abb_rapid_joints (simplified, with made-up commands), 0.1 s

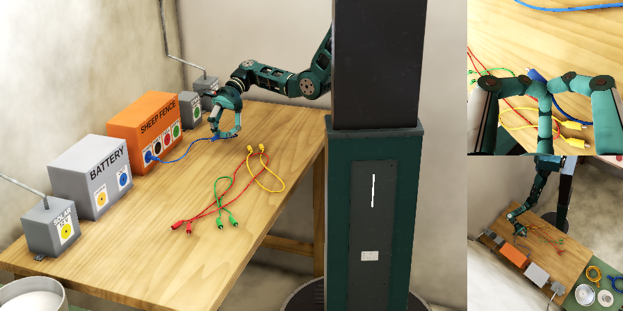R joints -50 22 69 75 -95 93, 191 431 71, -49 30 -82, 65 -49 -58, 3, tips 0 -7 133, 10 6 137, -9 5 137. Torso joints 711. Base. Camera -1570 234 983, 87 7 -49, 5 -100 -6
MoveAbsJ [-50.3,22.2,69.5,75.3,-95.4,93.0], v10, fine, tool0;
g_MoveTo 2.9;
Set_thumb [0.0,-6.6,132.8];
Set_index [10.2,5.9,137.1];
Set_middle [-9.4,5.4,137.2];
Set_torso [711.4];
Set_base [0.0,0.0,0.0];

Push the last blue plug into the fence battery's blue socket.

MoveAbsJ [-52.3,23.1,72.9,77.6,-87.4,101.9], v300, fine, tool0;
g_MoveTo 0.0;
Set_thumb [0.0,-5.8,132.6];
Set_index [0.8,0.4,130.4];
Set_middle [-0.6,0.5,130.8];
